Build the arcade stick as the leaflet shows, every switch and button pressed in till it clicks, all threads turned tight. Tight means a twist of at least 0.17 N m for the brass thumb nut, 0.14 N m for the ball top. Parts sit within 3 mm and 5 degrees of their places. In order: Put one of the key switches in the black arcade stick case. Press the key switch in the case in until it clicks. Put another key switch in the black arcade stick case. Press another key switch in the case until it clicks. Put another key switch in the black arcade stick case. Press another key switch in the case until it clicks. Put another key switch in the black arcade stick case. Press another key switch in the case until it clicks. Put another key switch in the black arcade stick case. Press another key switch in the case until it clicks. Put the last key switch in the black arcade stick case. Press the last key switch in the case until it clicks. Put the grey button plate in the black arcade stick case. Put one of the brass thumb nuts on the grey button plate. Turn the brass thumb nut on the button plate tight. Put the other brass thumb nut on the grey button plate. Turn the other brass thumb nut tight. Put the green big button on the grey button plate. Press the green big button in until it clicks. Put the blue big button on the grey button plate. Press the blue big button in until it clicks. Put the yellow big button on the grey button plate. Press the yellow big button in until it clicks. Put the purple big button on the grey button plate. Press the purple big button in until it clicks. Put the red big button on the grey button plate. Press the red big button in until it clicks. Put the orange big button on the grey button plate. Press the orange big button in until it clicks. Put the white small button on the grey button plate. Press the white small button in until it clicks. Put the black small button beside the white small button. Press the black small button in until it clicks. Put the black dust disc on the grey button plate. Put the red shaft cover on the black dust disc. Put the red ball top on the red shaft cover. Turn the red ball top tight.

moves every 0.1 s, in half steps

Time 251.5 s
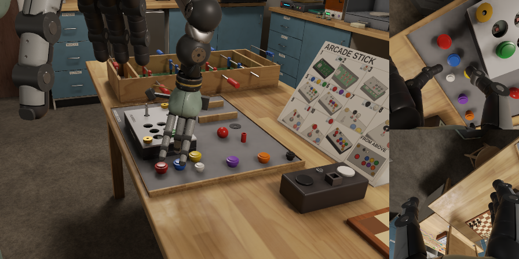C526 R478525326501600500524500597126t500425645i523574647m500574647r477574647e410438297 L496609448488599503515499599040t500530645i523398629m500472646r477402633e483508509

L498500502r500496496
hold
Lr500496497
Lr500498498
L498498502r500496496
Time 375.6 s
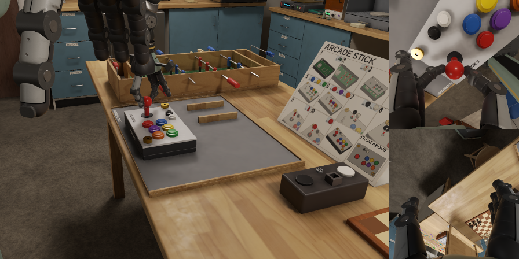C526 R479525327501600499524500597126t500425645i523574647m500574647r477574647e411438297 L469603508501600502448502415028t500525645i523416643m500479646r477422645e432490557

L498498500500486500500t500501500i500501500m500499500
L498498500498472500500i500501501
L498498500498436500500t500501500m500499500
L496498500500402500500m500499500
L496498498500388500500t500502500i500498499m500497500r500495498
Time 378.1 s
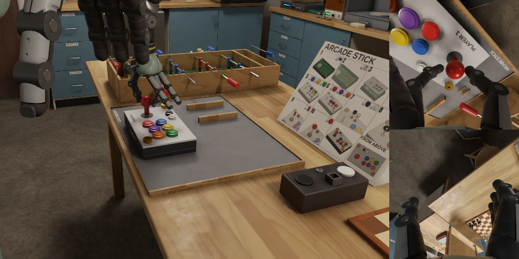C526 R479525327501600499524500597126t500425645i523574647m500574647r477574647e411438297 L469603507500600502410499544037t500529645i523398630m500474647r477399631e433492557

L498498502498384498500
L498498502500382500500
L498498500500394500500
L498498500500434500500
L496498500500476500500
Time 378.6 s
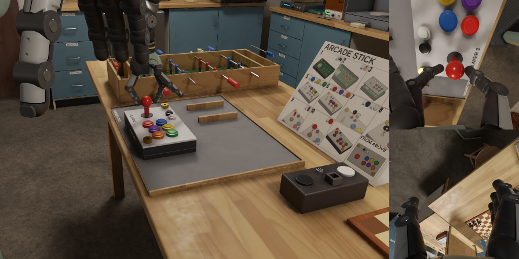C526 R479525327501600499524500597126t500425645i523574647m500574647r477574647e411438297 L469603508500600501411501454037t500529645i523398630m500474647r477399631e432491557

hold
hold
L498500500500506500500t500498500m500502500r500498498
L498500500500512500500t500495500m500505500
L498498500500528500500
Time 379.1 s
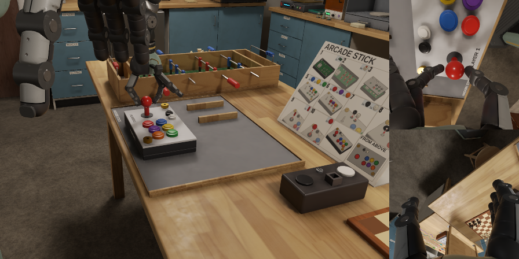C526 R479525327501600499524500597126t500425645i523574647m500574647r477574647e411438297 L469603508500600501410501456034t500527645i523398630m500475647r477400631e432491557

L498498500500550498500t500499500m500505500
L498498500500578498500t500499500m500501500
L498498500502600500500t500495498i500501500m500506498r500499499
L498498498502610500500t500490497i500503503m500512496r500502501
L498498498500614500500t500488496i500507505m500516494r500505504
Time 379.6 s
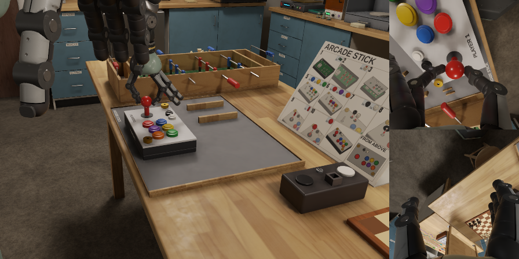C526 R478525327501600499524500597126t500425645i523574647m500574647r477574647e411438297 L469603508500600502402500520030t500526645i523400631m500478646r477400632e432491557

L496498498500614500500i500507505r500506505
L496498498500614500500t500489497i500506505m500515495r500505504
L496498498500614500500i500507504r500503502
L496498500500614500500i500507504r500503502
L496498500502612500500i500507504
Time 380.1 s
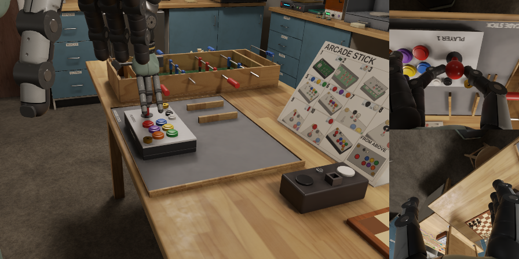C526 R479525327501600499524500597126t500425645i523574647m500574647r477574647e411438297 L469603507500600502480498598028t500525645i523412640m500479646r477410639e432491557

L496498500502612500500i500507504r500503502
L496498500500614500500i500507504
L496498500500614500500i500507503
L496498500500612498500
L496498500500612498500
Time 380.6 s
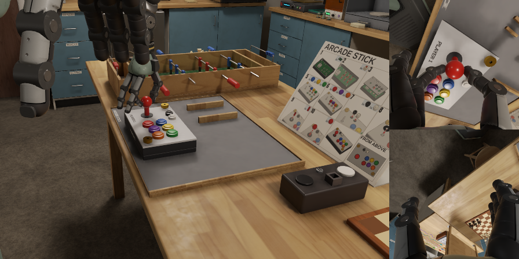C526 R479525327501600499524500597126t500425645i523574647m500574647r477574647e411438297 L469603507501600502575498566028t500525645i523421644m500479646r477413641e432491557

L496498500502614500500
L498498502502614500500
L498498502500614500500
L498498502500612500500
L498498500500614500500
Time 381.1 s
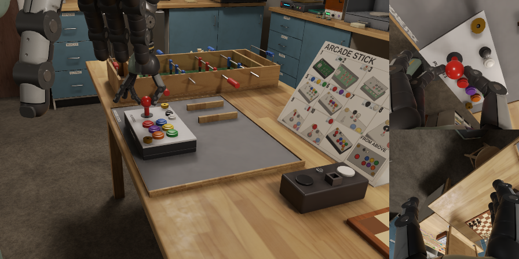C526 R479525327501600499524500597126t500425645i523574647m500574647r477574647e411438297 L468603508501600502594500467028t500525645i523422645m500479646r477413641e432490557

L498498500500614498500
L498498500500614498500
L498498500500608500500
L496498500500458500500
hold
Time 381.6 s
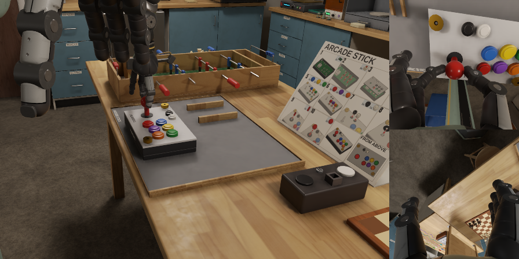C526 R479525327501600499524500597126t500425645i523574647m500574647r477574647e411438297 L469603508501600502551501414028t500525645i523422644m500479646r477413641e432490557

hold
L498498500
hold
Lt500494499m500508498
L498498500500498500500t500501500m500501500
Lm500499500
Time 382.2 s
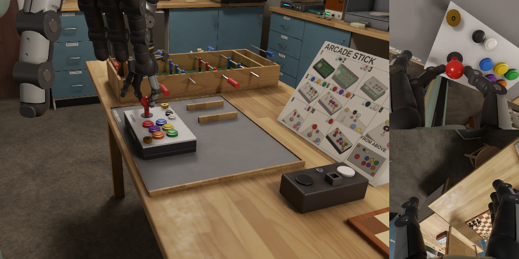C526 R479525327501600499524500597126t500425645i523574647m500574647r477574647e411438297 L468603508501600502570500429029t500526645i523422644m500479646r477413641e432490557

L498500500500498500500
L498500498500496500500t500501500m500499500
Li500498499m500498500r500499499
L498498500500492500500t500502500m500497500
L498498500500484500500
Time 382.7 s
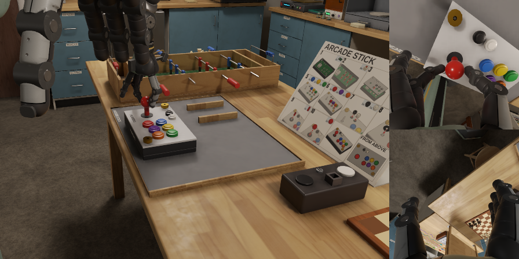C526 R479525327501600499524500597126t500425645i523574647m500574647r477574647e411438297 L468603508501600502573500432034t500527645i523421644m500476647r477413641e432490557

L498498500500482500500m500499500
L498498498500484500500i500491495m500499500r500494496
L498498498500490500500i500487493m500499500r500490493
Li500483490r500489492
Lr500491493
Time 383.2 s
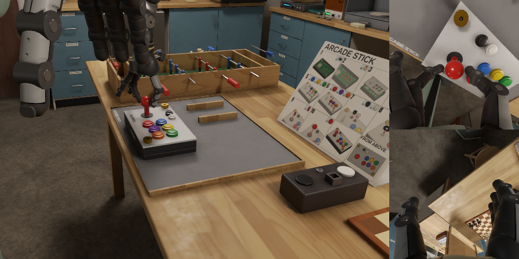C526 R479525327501600499524500597126t500425645i523574647m500574647r477574647e411438297 L469603508501600502581500441037t500529645i523408637m500474647r477404635e432490557

Li500490493
Li500494495r500497497
Lt500496500i500496496m500503500r500498498
Lt500495500m500505500
L498498502t500495500
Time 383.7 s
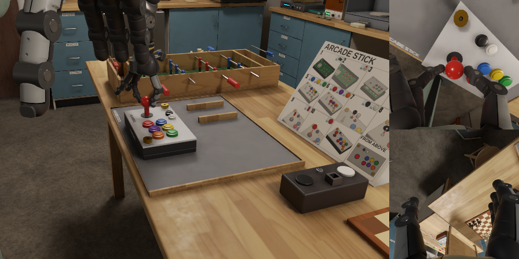C526 R479525327501600499524500597126t500425645i523574647m500574647r477574647e411438297 L469603508501600502581500441032t500526645i523401632m500476647r477400632e432490557

L498498502500502498500t500498500m500505500
L496500500t500495499i500497497m500507498
Lt500486495i500499499m500520492r500501500
L498500500t500477491i500502501m500531485r500504503
L498500500500502500500t500476490i500504503m500532484r500506505
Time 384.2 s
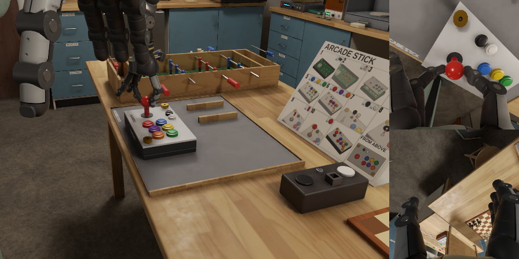C526 R479525327501600499524500597126t500425645i523574647m500574647r477574647e411438297 L469603508502600502580500440027t500524645i523405636m500479646r477405636e432490557

L498500500500506500500t500476490i500505503m500533484r500505504
L498498500500512500500i500503502r500503502
L496498500500516500500t500477491i500501501r500503502
L498498500500518500500
L498498500500500500500i500498499r500503502
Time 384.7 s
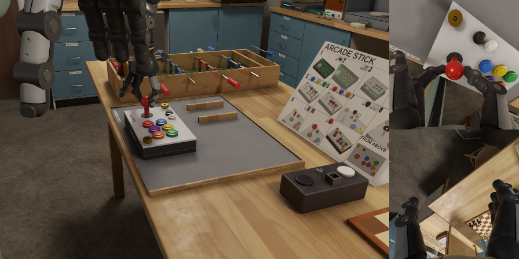C526 R479525327501600499524500597126t500425645i523574647m500574647r477574647e411438297 L469603508501600502573500432027t500524644i523411640m500479646r477410639e432490557

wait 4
Lt500479492m500530487
L498496500t500490497m500514495
Lt500501500m500501500
Lm500499500
hold
Lt500500499
L496496500t500501500m500499500
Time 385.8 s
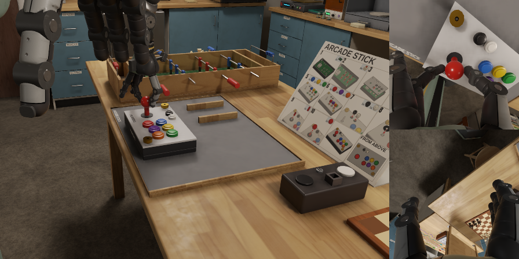C526 R479525327501600499524500597126t500425645i523574647m500574647r477574647e411438297 L469603508501600502575500434031t500526645i523411640m500477646r477413641e432490557

L496492500t500505500i500498498m500494500r500497498
L496476500t500510500i500493495m500489500r500492494
L498458498t500514500i500490492m500488500r500489491
L498440500t500513500i500491493m500488500r500489491
L496426500t500512500m500488500r500492493
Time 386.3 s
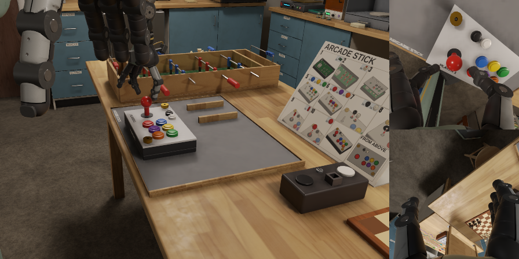C526 R479525327501600499524500597126t500425645i523574647m500574647r477574647e411438297 L469595508502600502575500434055t500538645i523404635m500465646r477403634e431483557

L496424500t500509500m500490500r500495496
L498428498i500496497m500493500r500497498
L498444498
L498462500i500496496
L498478502i500496497
